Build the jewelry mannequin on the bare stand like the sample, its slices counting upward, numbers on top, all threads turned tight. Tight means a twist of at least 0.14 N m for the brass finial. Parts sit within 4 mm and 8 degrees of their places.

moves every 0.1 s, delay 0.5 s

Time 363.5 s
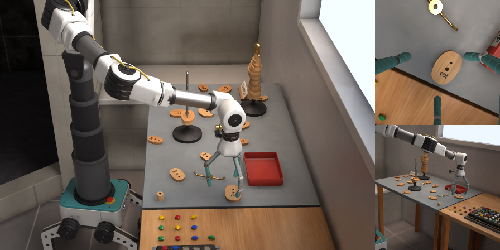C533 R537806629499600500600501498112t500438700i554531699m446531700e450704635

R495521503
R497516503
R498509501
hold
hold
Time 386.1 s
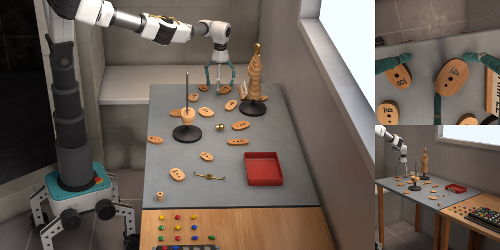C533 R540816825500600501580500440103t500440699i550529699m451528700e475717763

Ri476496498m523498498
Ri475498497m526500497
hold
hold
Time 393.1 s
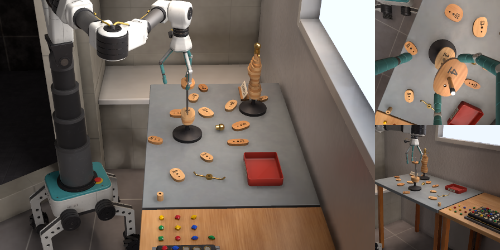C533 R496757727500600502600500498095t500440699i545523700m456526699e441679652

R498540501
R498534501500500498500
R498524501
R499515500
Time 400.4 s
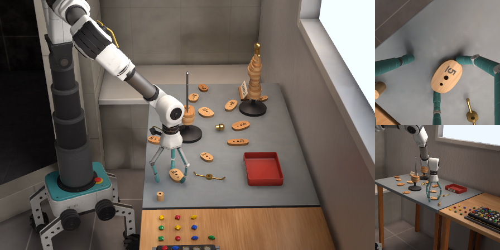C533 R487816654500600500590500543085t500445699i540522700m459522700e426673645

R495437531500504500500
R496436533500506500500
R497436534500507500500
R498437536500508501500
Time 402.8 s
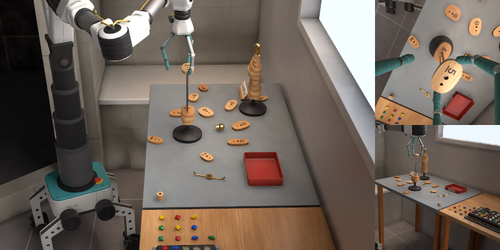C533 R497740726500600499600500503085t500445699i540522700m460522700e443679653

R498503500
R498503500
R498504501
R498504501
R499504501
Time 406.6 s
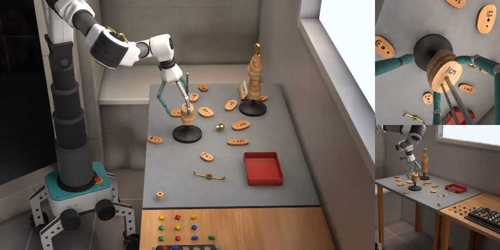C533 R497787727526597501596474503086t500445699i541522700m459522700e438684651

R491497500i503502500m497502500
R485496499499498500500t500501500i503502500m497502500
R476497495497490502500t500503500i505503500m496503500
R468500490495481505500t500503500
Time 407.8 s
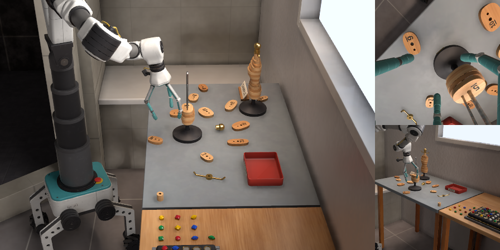C533 R482789721518598500591483539099t500444699i549527700m452527700e433677648

R487524492499477506500
R492519496500484504500
R497511499
hold
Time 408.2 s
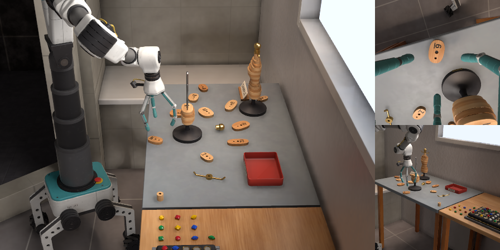C533 R472797714507600500566495575099t500444699i549528700m451527699e431673647

hold
hold
R499503501t500503500i498499500m503499500
R499509501500499500500t500505500i496498500m505498500
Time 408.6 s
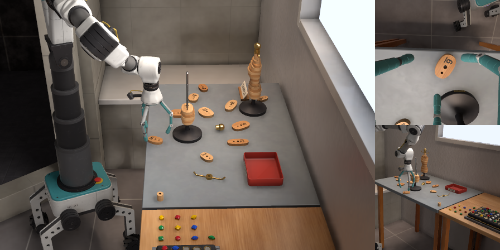C533 R467805710500600500544500590099t500444699i549528700m451527699e432675647

R499518501t500505500i496498500
R499523500499499500500t500501500i499500500m501500500
R499523500t500509499i489493499m511493499
R499517500t500501500i498499500m501499500
R498510501t500507500i491495500m508495500
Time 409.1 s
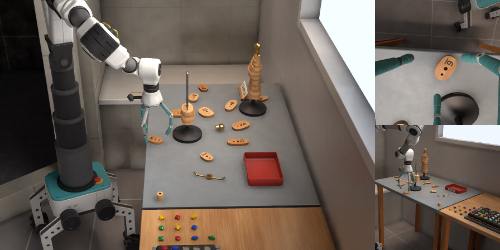C533 R467806710500600500543500590098t500445699i548528700m452527699e432677647

Rt500497501i504502501m496503501
Ri503502500
Rt500496500
Rm498501500
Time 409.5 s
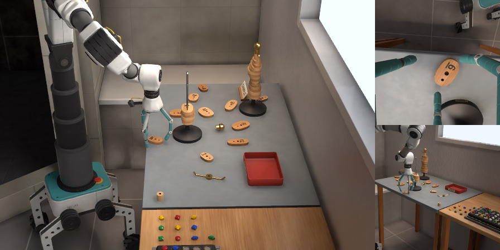C533 R467814710500600500542500591086t500451699i543525699m458525699e434682649

Ri491494500m509494500
Ri490494500
hold
Ri493497499m507497499
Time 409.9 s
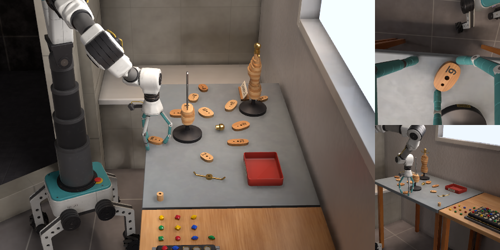C533 R467816710500600500542500591084t500451700i542524700m458524700e435684649

Ri490497499m510497499
Ri487496499m514497498
Ri484496498m517497497
Ri481496497m519498496
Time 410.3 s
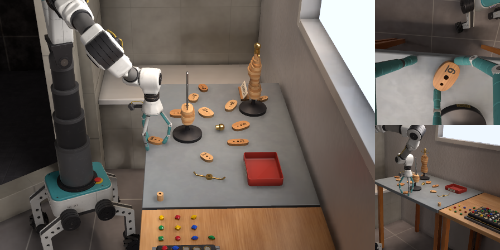C533 R467816710500600500542500591076t500451699i537520700m463520700e435684649

Ri479497496m522498496
hold
hold
R500493500
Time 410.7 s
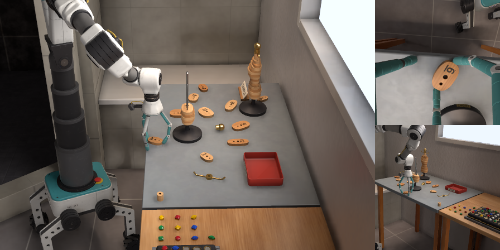C533 R467816710500600500542500591074t500451699i536519700m464519700e435684649

R501485500
R505471498
R510459496
R516446494500504500500
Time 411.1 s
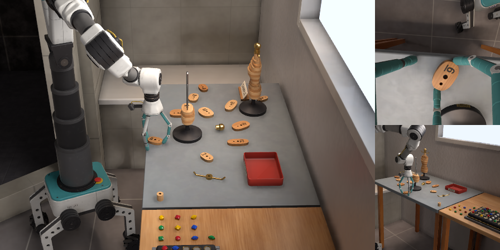C533 R467816710500600500542500591074t500451699i536519700m465519699e435684649

R521437493500510500500
R524432493500517500500
R524431494500523500500e481472495
R523430496500529500500e481477495
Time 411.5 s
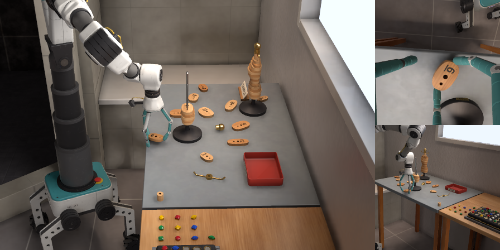C533 R469810710500600500542500591074t500451699i536519700m465519699e434681648

R521429498500532500500e482484495
R517429502500534500500
R514428508500535500500
R510430517500535500500
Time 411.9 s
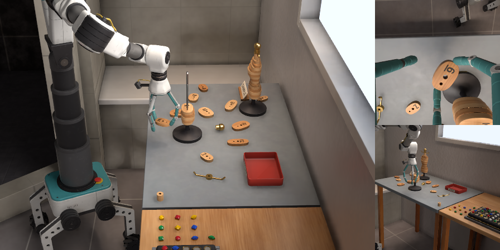C533 R477789707500600500554500584074t500451699i536519700m465519699e429669646

R509434526500534500500
R510445534500530500500
R514458537500526500500
R519476537500521500500
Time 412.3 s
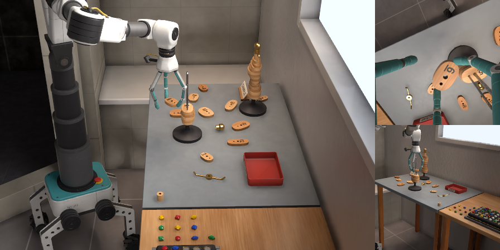C533 R484764706501600500582499558074t500451699i536519700m465519699e423662645

R523490533500516500500
R522501525500511500500
R516505516500508500500
R508504508
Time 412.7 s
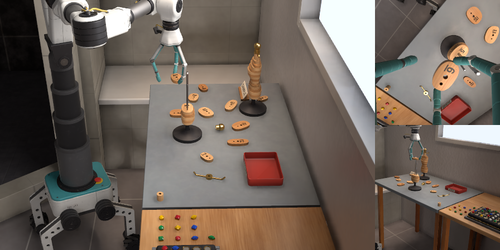C533 R489741717501600500598499518074t500451699i536519700m465519699e430668647

R502501503
hold
hold
hold
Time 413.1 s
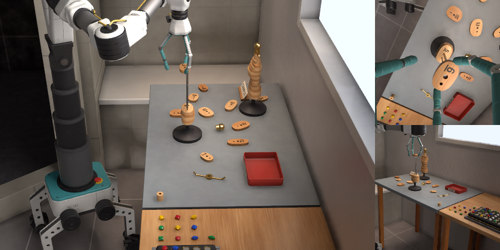C533 R496739726501600500600499503074t500451699i536519700m465519699e441678652

R498500501
R498502500501499499500
R498503500
R498504500
R498504501500500500500
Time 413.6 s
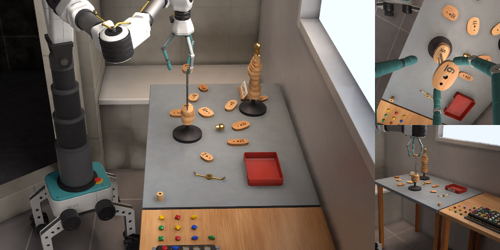C533 R498740727501600500600499500074t500451699i536519700m465519699e444681654

R499504501
R499504501
R498504501
R498504501
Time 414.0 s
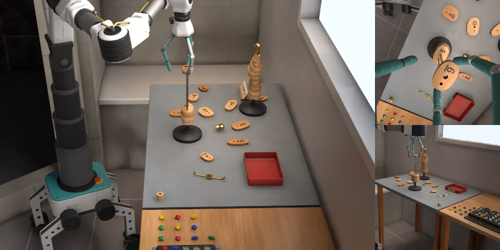C533 R498742727501600501600499501074t500451699i536519700m465519699e443680653

R498504501
hold
hold
hold
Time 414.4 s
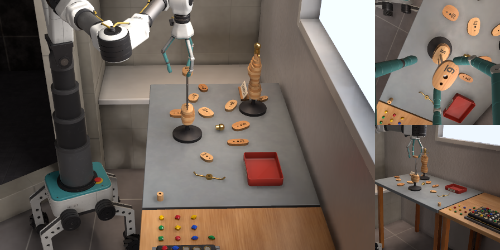C533 R498743727501600501600499501074t500451699i536519700m465519699e443681653

R499505501
R499512501
R498520501
R498526501
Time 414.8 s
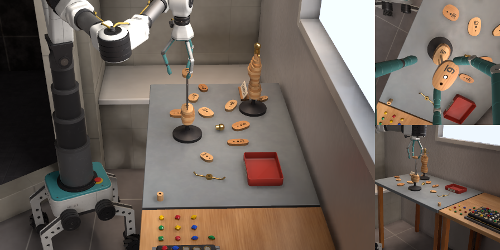C533 R498745727501600501600499501074t500451699i536519700m465519699e442681653

R498529501500500499500
R498532501500500496500
R496536500500500491500
R495540500500500486500
R494542500500500482500
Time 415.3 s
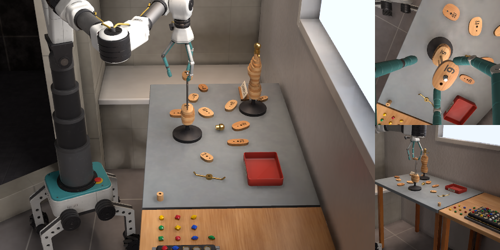C533 R498749727501600501600499501074t500451699i536519700m465519699e442681653

R494543501500500482500
R495541502501500486500
R496538502501500492500
R498528501
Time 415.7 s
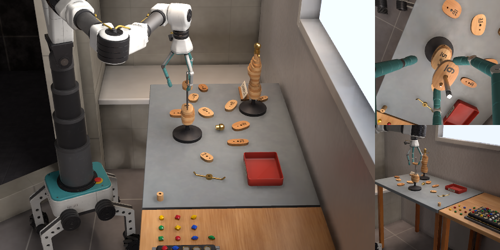C533 R498762727507600500600493500074t500451699i536518700m465519699e440681651

R499518501
R499508501500500499500
hold
hold
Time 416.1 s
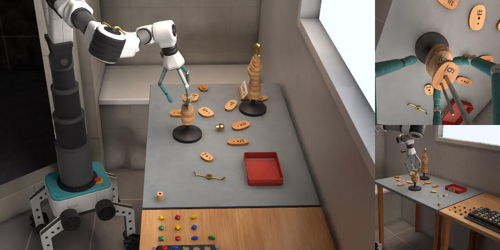C533 R498776727524597500597476500074t500451699i536518700m465519699e437680650

hold
R498500501i497500500m502500500
Ri499500500m501500500
R497499500i501500500m500501500
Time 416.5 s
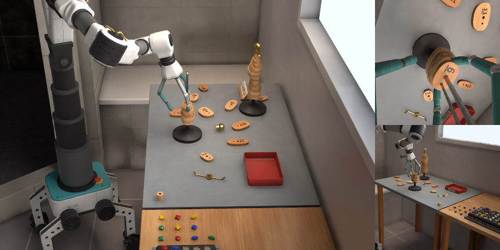C533 R498784727528596500596472500074t500451699i536518700m465519699e438683650

Rt500498500m500501500
R497498500t500497500i501501500m499501500
R497498501t500496500i501502500m498501500
R495495501t500497500i503502500m497501500
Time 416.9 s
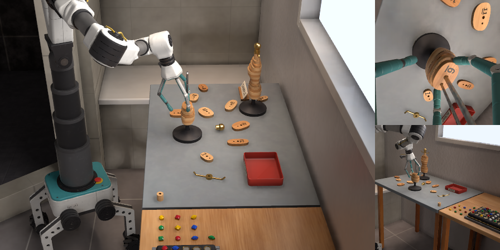C533 R497784727528596501596472500075t500451699i537519700m464520700e438683650

R494489500t500499500m498501500
R498478499499498501500t500502500i505504500m495503500
R503468498499495502500t500503500m496503500
R512455495497491503500t500503500
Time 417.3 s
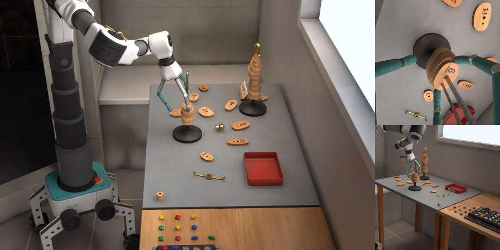C533 R497784727528596501596472500079t500448699i538519700m462521700e437683650

R519445492496487505500
R524438488496483507500i500501500
R526437484496481508500m500501500
R526441477496480508500
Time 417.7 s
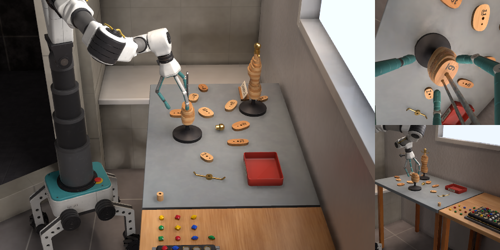C533 R496779726527596500596473501086t500448699i543523700m458523700e437681650

R523448471497480508500
R518462464497481507500
R513478458497483506500
R508498455498484506500e489490495
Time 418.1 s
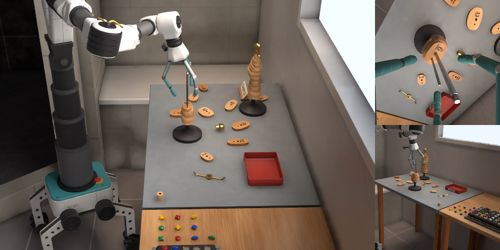C533 R504758722520598500596480521087t500450699i544525700m457524700e435674649

R505514453498484506500
R503532455499484506500
R503545458499484506500
R504556465499487505500
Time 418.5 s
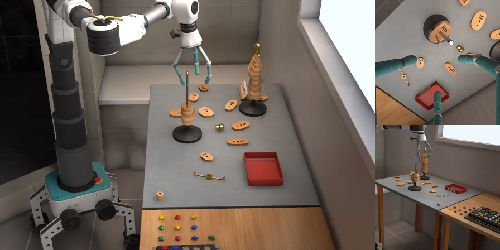C533 R510745712512599501591489541087t500450699i544525700m457525700e435673649

R506562472499491503500
R507566480499495501500
R507567485
R507568489
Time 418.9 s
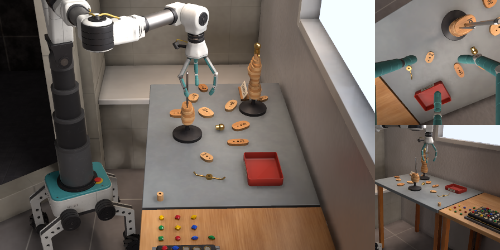C533 R512753694503600501580497560087t500450699i544525700m457525700e431669647

R507567492
R506561495
R505552497
R503538498
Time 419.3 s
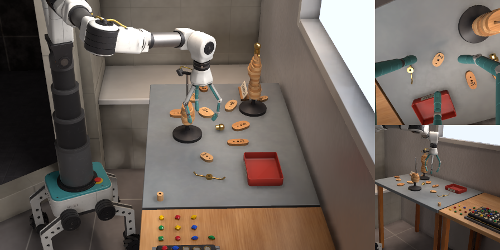C533 R514773686499600501575500566087t500450699i544525700m457525700e433673648

R501525499
R499512500
hold
hold
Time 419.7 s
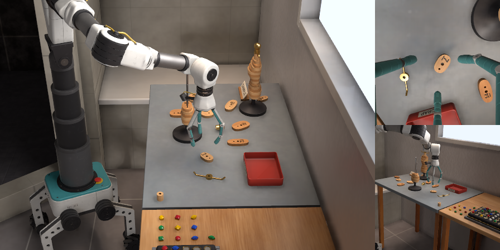C533 R518799683499600501575500567087t500450699i544525700m457525700e440686652

hold
Rt500515500i497499500m502498500
Rt500516501
R499498501t500515500
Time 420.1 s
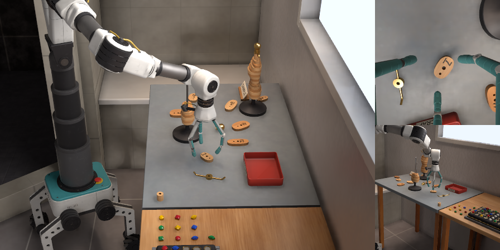C533 R518806682500600500575500567087t500450699i544525700m457525700e441689653

Rt500513500m501500500
hold
hold
hold
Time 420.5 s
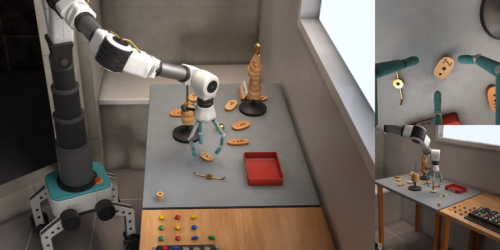C533 R518806682500600500575500567079t500459700i542524700m458524700e441689653

hold
hold
R498503500
R498509500
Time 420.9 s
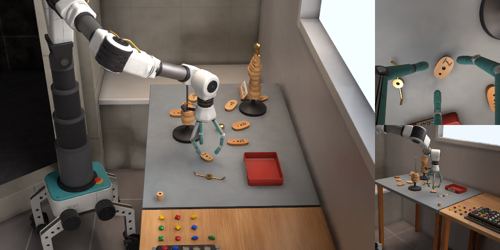C533 R518806682500600500575500567067t500475700i541524700m459524700e441689653

R497518499500501500500
R497523499
R498522500
R498517500
R499509501
hold
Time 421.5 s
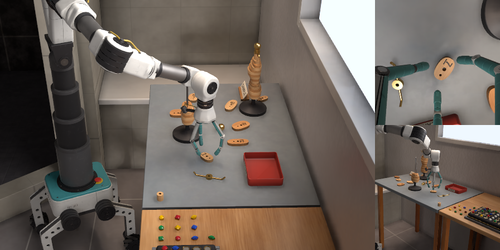C533 R518809682500600500575500566067t500475700i541524700m459524700e442691654

hold
hold
Ri490494500m510494500
Ri488493500m512493500
